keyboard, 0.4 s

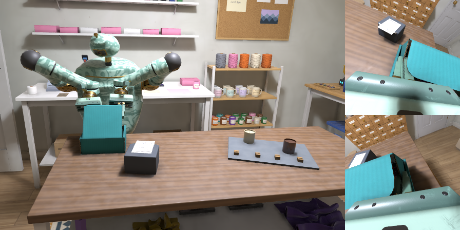R -379 406 1143, 11 52 -85, -99 8 -8, 3. L -228 393 1175, 15 51 -85, -97 -9 -22, 2. Base. Camera 528, 1 31 95, 100 -2 0

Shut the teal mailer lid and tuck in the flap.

R> r3 s2 k1
